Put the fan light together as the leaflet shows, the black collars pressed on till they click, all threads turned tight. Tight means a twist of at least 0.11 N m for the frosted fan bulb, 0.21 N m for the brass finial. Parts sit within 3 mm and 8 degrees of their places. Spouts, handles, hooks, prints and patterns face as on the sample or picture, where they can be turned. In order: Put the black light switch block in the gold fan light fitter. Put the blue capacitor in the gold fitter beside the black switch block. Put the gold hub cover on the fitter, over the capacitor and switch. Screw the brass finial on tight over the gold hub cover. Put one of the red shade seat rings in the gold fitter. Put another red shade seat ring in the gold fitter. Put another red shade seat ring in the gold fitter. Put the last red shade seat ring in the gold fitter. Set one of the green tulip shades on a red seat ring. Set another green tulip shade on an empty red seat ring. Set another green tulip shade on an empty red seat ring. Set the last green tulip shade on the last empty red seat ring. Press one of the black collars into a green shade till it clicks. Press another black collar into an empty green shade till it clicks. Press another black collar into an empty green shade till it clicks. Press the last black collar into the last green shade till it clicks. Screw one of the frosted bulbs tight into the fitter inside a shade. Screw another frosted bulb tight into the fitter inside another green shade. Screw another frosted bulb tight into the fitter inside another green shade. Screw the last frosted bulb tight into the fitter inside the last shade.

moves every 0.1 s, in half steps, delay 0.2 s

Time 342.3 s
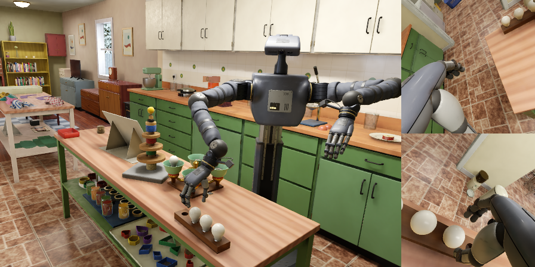C514 R501636509500600500416500446057t515511624i524583626m506583626r490540566l479540559e499553593 L632586523500600500563500578096t515522617i521384618m504383619r488383616l472388597e715527584

R500520500
R500534500
R498540500
R498538502
R500530500t500505500i500496500m500496500
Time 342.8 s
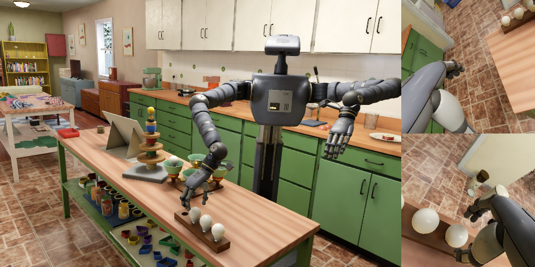C514 R501640509500600500416500446057t515511624i524583626m506583626r490540566l479540559e500555592 L632585523500600500563500578096t515522617i521384618m504383619r488383616l472388597e715527584

R500524500t500506500i500495500m500495500
R500516500500500500500i500495500m500495500
R500508500t500504500i500495500m500495500
R500504500t500504500i500495500m500494500
